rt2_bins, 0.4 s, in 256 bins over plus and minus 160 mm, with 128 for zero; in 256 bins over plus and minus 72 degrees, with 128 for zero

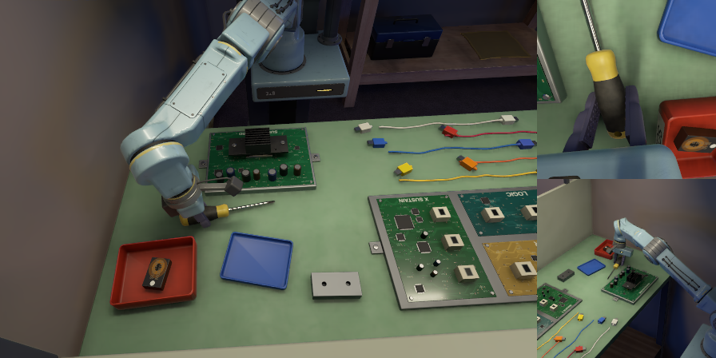R 725 -207 17, 4 21 -98, 97 22 9, 30. Camera 1055 -79 570, -61 1 -79, 5 100 -3

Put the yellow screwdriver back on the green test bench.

0 128 127 128 128 128 128 96
